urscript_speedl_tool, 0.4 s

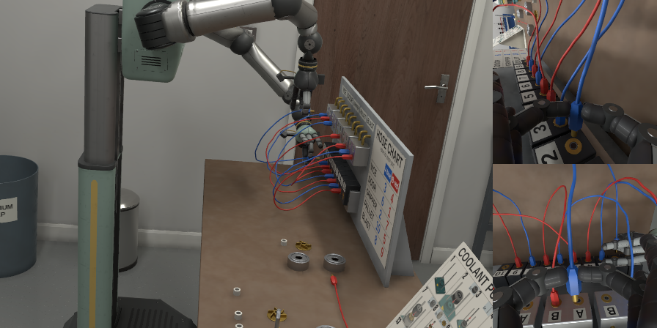R 234 536 2001, 3 100 5, -6 -5 100, 7, tips 0 -15 128, 23 78 145, 0 9 129, -23 77 145. L 294 736 2122, 11 48 -87, -2 87 48, 8, tips 0 15 127, 23 -87 141, 0 -10 130, -23 -78 145. Base. Camera 818, 3 34 94, 100 -9 0

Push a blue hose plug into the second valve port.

speedl(in_tool([-0.001, -0.001, 0.000, 0.00, 0.00, 0.00]), a=5) # right
rq_move(255) # right
set_thumb([0.000, 0.000, 0.000]) # right
set_index([0.000, 0.000, 0.000]) # right
set_middle([0.000, 0.002, 0.004]) # right
set_ring([0.000, 0.000, 0.000]) # right
speedl(in_tool([-0.006, 0.000, -0.002, 0.00, 0.00, 0.00]), a=5) # left
rq_move(255) # left
set_thumb([0.000, 0.000, 0.000]) # left
set_index([0.000, 0.000, 0.000]) # left
set_middle([0.000, 0.002, -0.003]) # left
set_ring([0.000, 0.000, 0.000]) # left
set_base([0.000, 0.000, 0.000])
